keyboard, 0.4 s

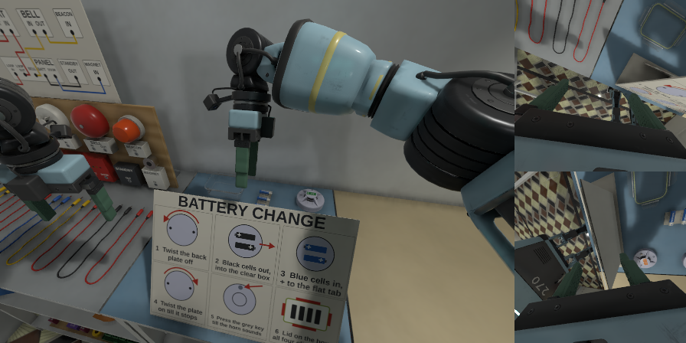R -20 253 319, -7 93 -37, 19 38 91, 69. L -345 307 268, 0 100 -1, 100 0 0, 110. Base. Camera 567, 0 61 79, 100 0 0

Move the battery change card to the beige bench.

R> d2 f27 s14
